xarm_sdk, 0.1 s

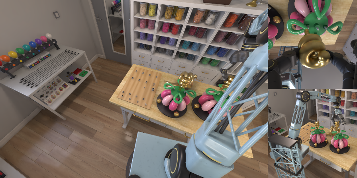R 585 -294 376, -30 -15 -94, -11 -97 19, 49, tips 0 -37 175, 30 95 176, 0 35 178, -30 100 175. Base. Camera 13 220 848, 59 14 -79, 22 -97 0
arm.set_servo_cartesian([585.1, -293.8, 376.0, 168.3, 16.2, -9.9])
arm.set_gripper_position(274)
arm.move_thumb(0.0, -37.3, 175.4)
arm.move_index(30.3, 95.2, 176.2)
arm.move_middle(0.0, 35.1, 177.7)
arm.move_ring(-30.3, 100.0, 174.6)
base.move(0.0, 0.0, 0.0)

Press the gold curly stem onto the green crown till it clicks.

arm.set_servo_cartesian([575.3, -331.2, 368.8, 167.9, 16.1, -10.0])
arm.set_gripper_position(189)
arm.move_thumb(0.0, -17.4, 170.1)
arm.move_index(30.3, 94.8, 176.4)
arm.move_middle(0.0, 4.3, 168.3)
arm.move_ring(-30.3, 99.9, 174.7)
